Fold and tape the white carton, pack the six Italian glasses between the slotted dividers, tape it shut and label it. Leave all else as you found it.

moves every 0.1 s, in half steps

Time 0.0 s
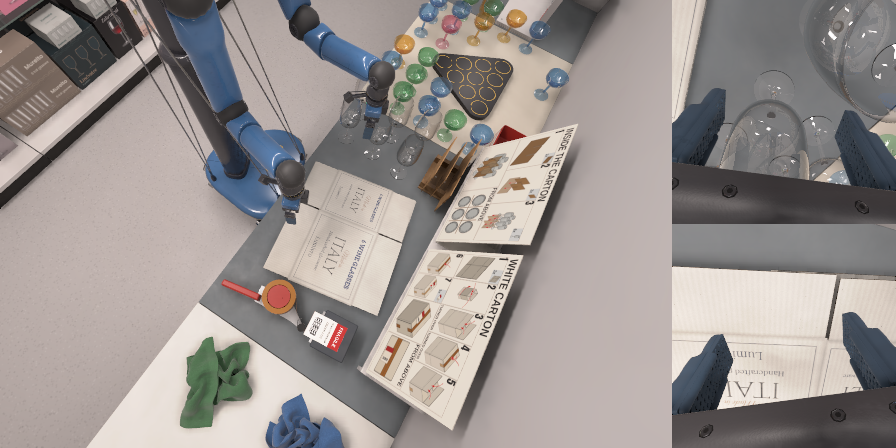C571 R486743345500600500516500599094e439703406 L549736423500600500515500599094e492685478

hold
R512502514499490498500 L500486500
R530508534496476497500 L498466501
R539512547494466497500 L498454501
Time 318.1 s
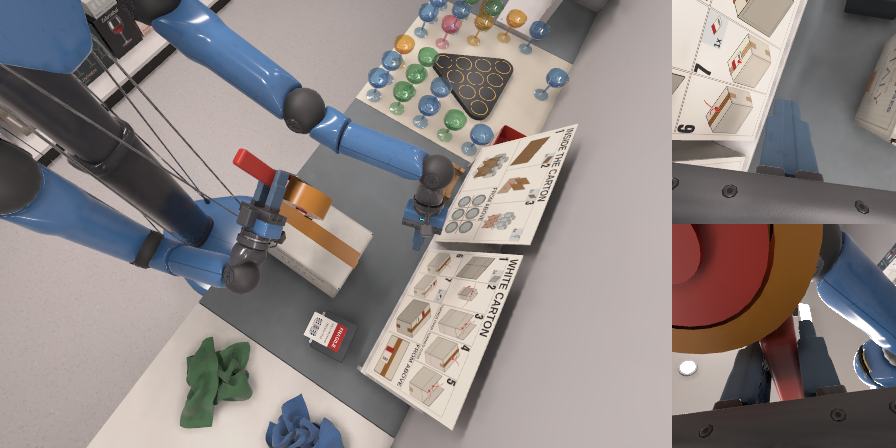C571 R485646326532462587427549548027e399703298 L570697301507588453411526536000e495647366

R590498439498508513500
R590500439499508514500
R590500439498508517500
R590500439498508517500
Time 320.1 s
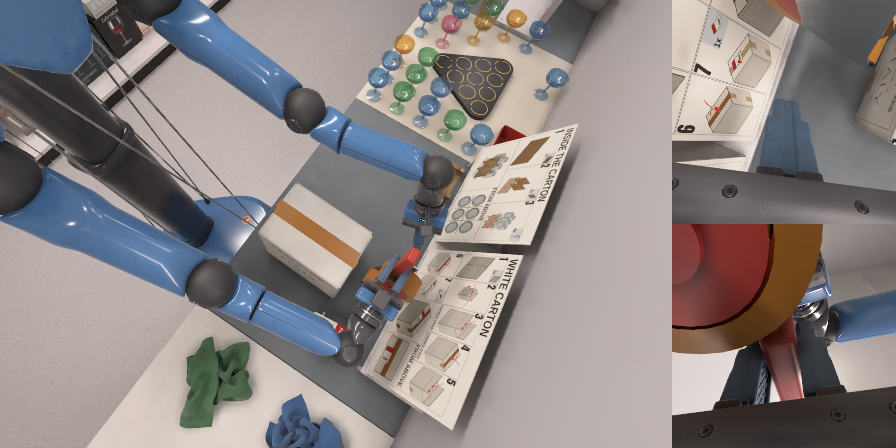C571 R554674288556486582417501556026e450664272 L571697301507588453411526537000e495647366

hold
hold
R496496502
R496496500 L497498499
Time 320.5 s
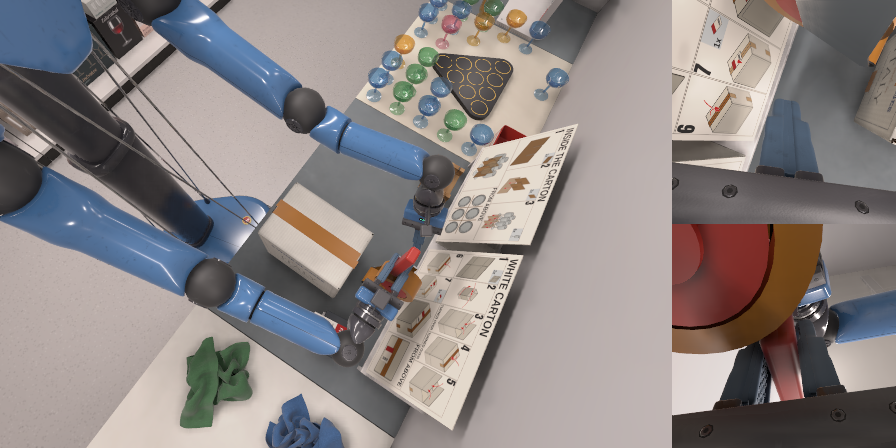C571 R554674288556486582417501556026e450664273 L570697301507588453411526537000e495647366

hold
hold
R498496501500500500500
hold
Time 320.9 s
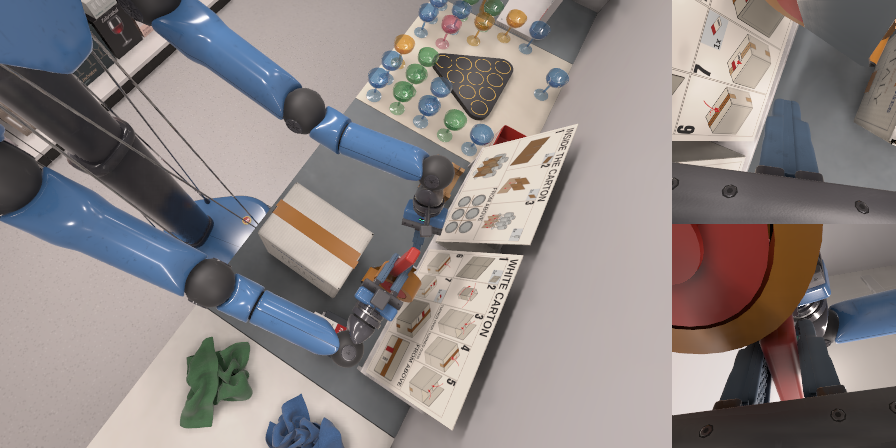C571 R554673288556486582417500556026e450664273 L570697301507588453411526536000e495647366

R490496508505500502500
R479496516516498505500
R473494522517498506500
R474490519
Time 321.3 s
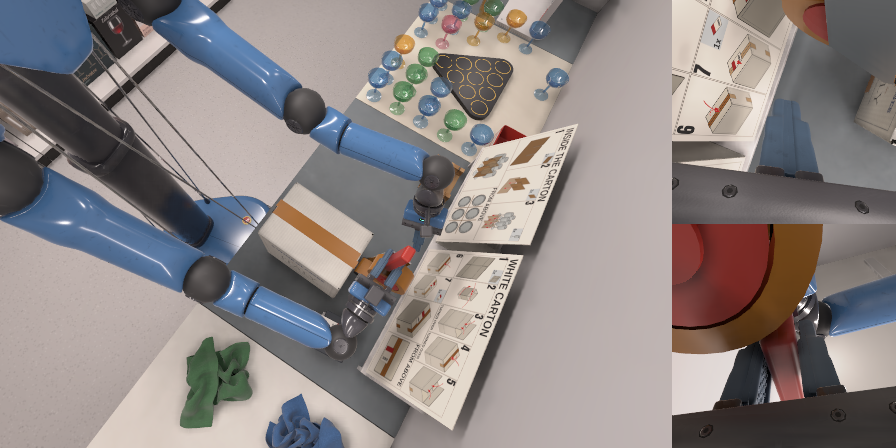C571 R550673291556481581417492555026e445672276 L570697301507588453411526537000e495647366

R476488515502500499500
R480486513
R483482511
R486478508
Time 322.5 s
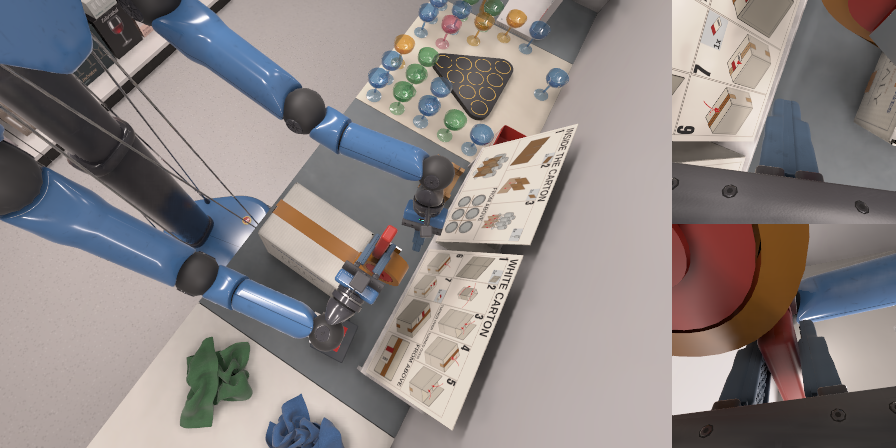C571 R541663297554480582417501556028e436682280 L570697301507588453411526537000e495647366

R468498525501498502500
R466488526500500500500
R466480526499500498500
R469466522495500491500
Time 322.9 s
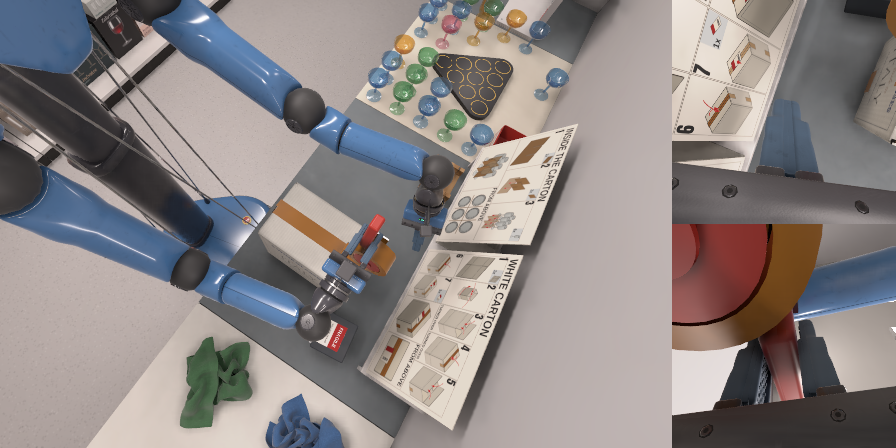C571 R534660302554480582417502556026e430688284 L570697301507588453411526537000e495647366

R463458525494500489500
R455450530494500489500
R449446532494500489500
R447442536493498488500
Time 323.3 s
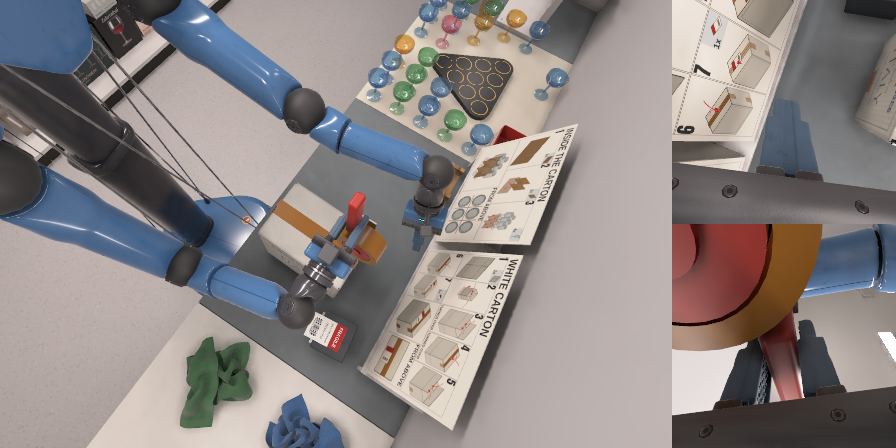C571 R524649308553480582418511556026e425692287 L570697301507588453411526537000e495647366

R459454529494498489500
R481478515
hold
L500500500
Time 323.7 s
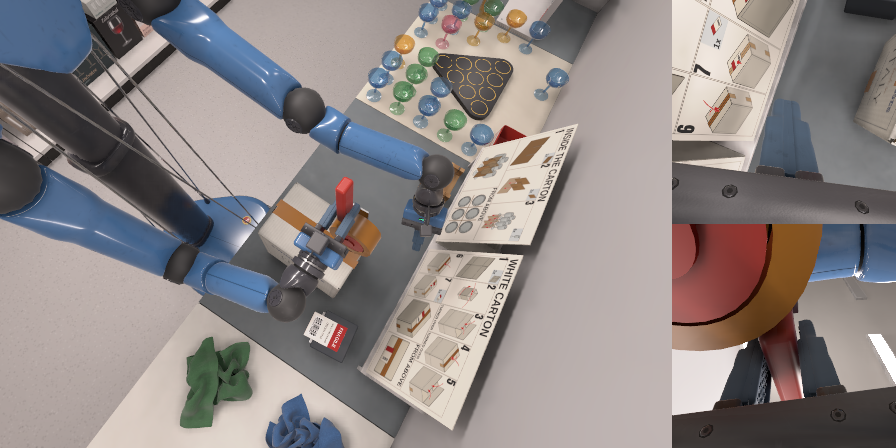C571 R520645311552480583418514555026e423693288 L570697301507588453411526536000e495647366

hold
hold
R534502474502500504500
R572508449506500506500
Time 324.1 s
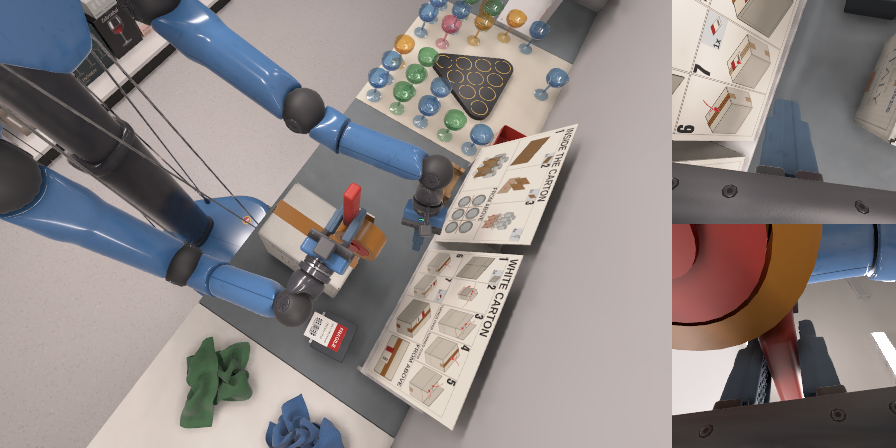C571 R526646307552480583417512555026e426691287 L570696301507588453411527536000e495647366

R589512437506500506500
R591516436507502508500
R585522439506502511500
R576530447506502511500
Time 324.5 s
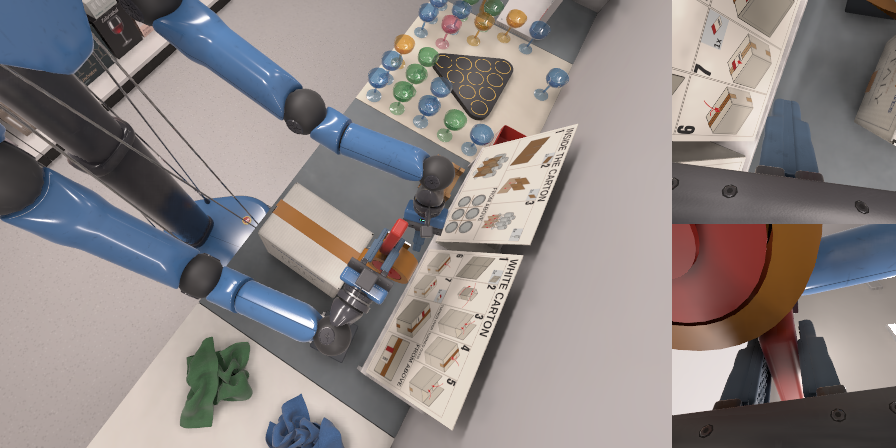C571 R545651294553479582416504555026e440678279 L571697301507588453411526536000e495647366

R554548461505502509500
R534568474505502509500
R519580485505502509500
R510580492505502509500
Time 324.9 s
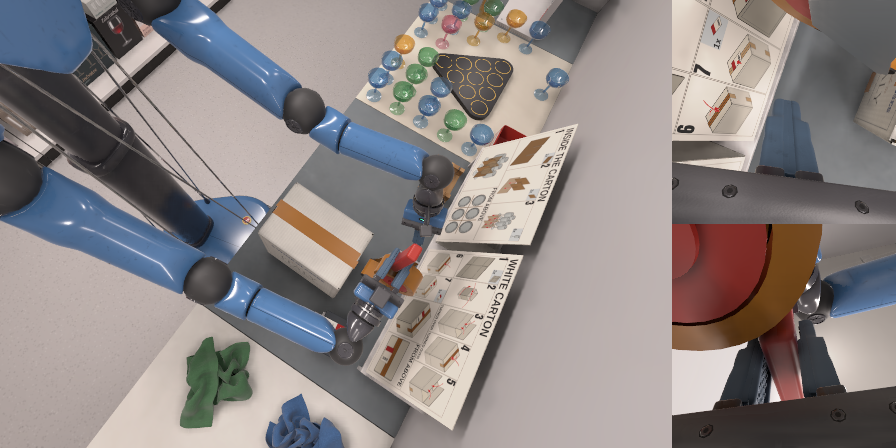C571 R552666289555479581417496556026e447669274 L570697301507588453411526536000e495647366

R496566505
R484544513502500504500
R477520517
R473500517
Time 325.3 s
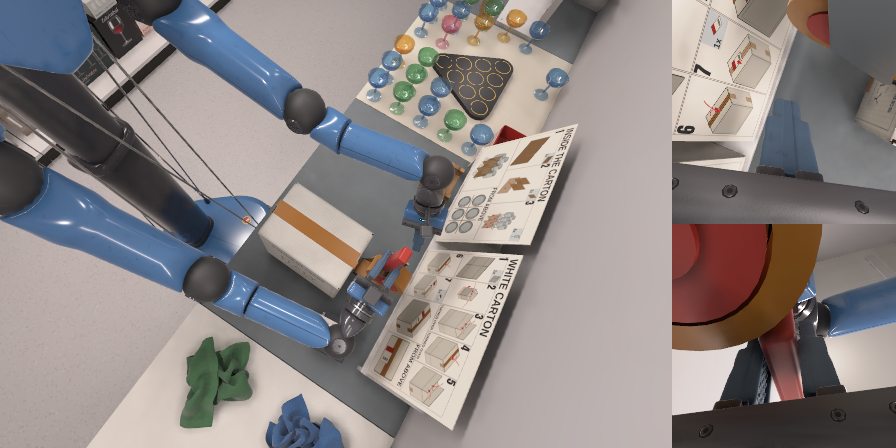C571 R549675291556479580417493556026e445672276 L570697301507588453411526537000e495647366

R475494516
R478492514
R487488509
R496482502
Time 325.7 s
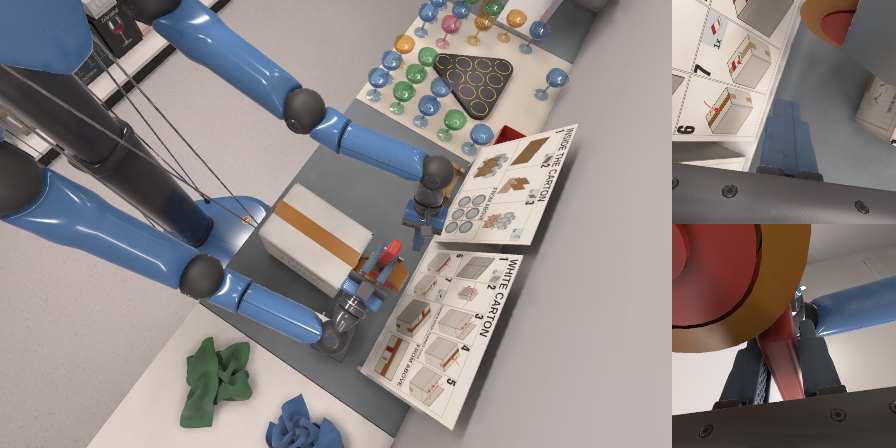C571 R546673293556479580417495556027e440678278 L570697301507588453411526537000e495647366

R512478493
R524478485
R526472481
R524464482499500498500
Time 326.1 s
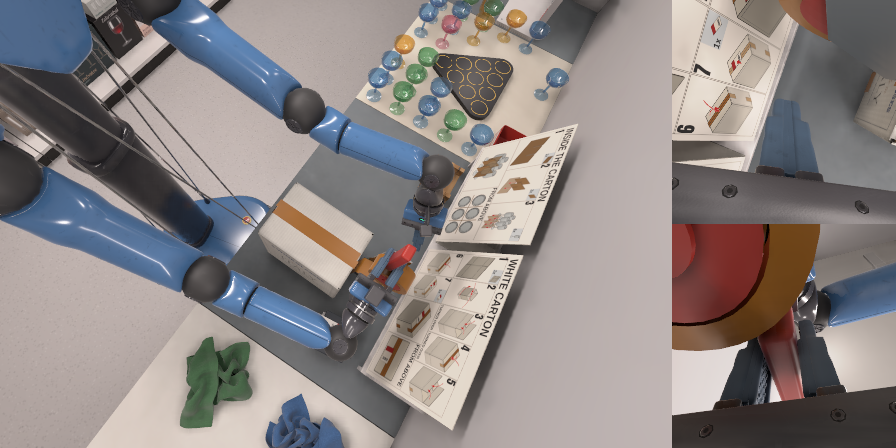C571 R551668290556479580417493556026e445672276 L570697301507588453411526536000e495647366

R508444493495500496500
R489428509493500492500
R463430525494502489500
R445438537495500487500
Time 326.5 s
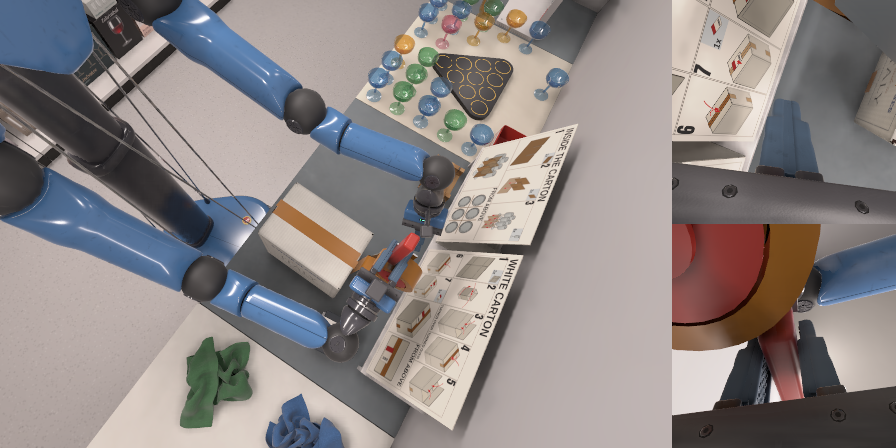C571 R547655292555480581417500556026e443674276 L570697301507588453411526537000e495647366

R432456547493500488500
R427466549493498488500
R425474550494498489500
R428472551496498489500
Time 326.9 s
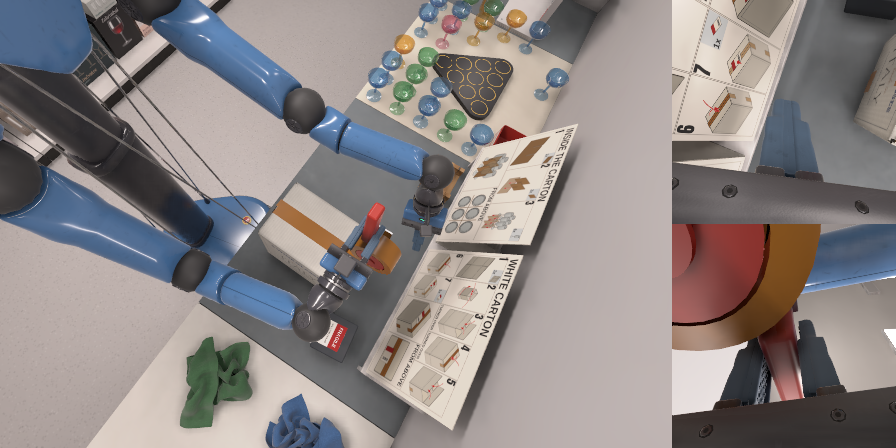C571 R531648303554480582418509556026e432686283 L570697301507588453411526537000e495647366

R426474552496498489500
R430476548494498489500
R456484531
hold
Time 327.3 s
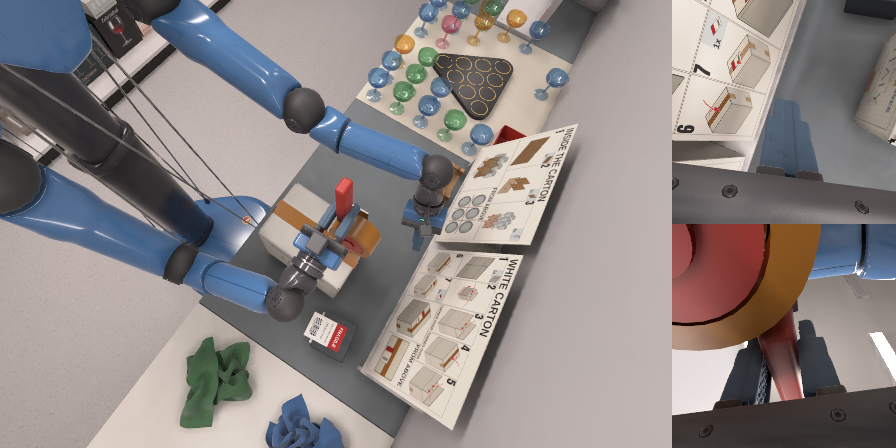C571 R520644311552479583418514555026e423693288 L570696301507588453411526537000e495647366

R498496501
R502498499499500498500
R500498500500500500500
R496498502509498509500 L495498498498506496500
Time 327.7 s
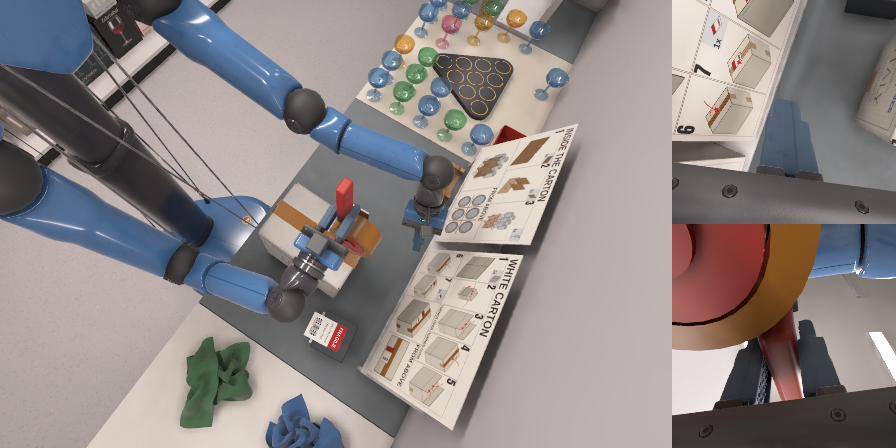C571 R520644311552479583417513555026e423693288 L570697301507588453411527537000e495647366

R490498503519494522500 L492498498495512496500
R489500504523492526500 L491498496494512494500
R490500503523492526500 L493498495496512493500
R492500502523492526500 L491502496497514495500
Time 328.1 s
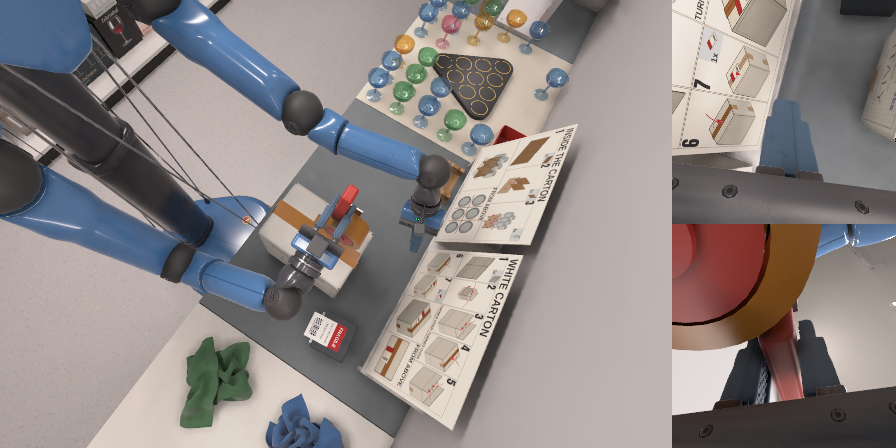C571 R518645311552475582415486550026e421694289 L569697300506586449416532545000e494650366

R491502500523494526500 L491500496496514493500
R489504501523494526500 L491498496496512493500
R489502504523492526500 L490498494496512493500
R489502504522492527500 L491500496496514493500
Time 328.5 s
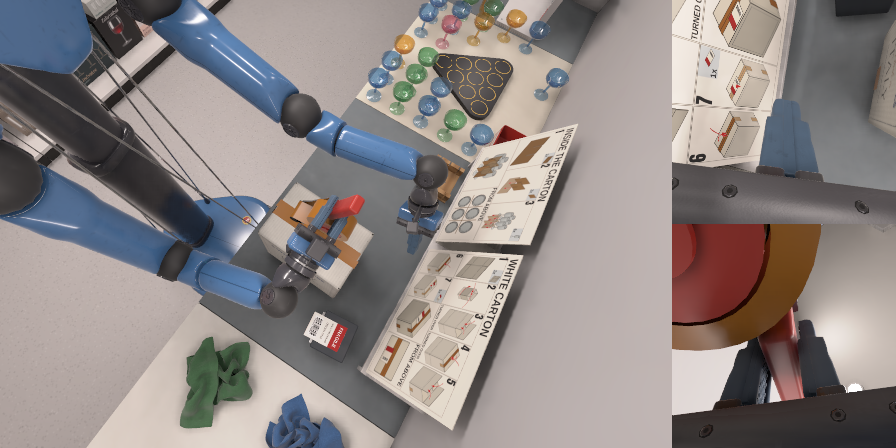C571 R516646311553472580418460540026e418696290 L567697299505584446423537552000e493653367

R490504503523492529500 L491500496497514495500
R490504503524492528500 L491498496495512496500
R489506504524492528500 L489498497494512494500
R487506505523492529500 L489500497496512493500
